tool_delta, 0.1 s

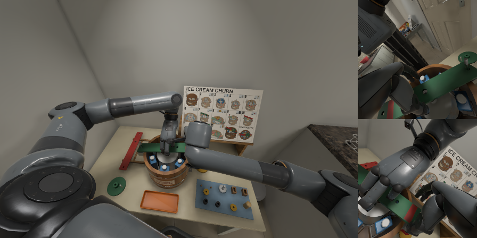R 44 471 344, 0 100 1, 1 -1 100, 70, tips 17 4 123, 27 90 125, 6 90 125, -13 40 67. L -58 494 351, 0 100 0, 10 0 100, 70, tips 16 -3 124, 27 -88 125, 6 -92 125, -13 -42 62. Base. Camera 747, 0 67 74, 100 0 0

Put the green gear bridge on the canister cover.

R500500500500500500499t500501500i500499500m500499500r500500500 L501500500500500500502t500501500i500499500r500502504 B500500500
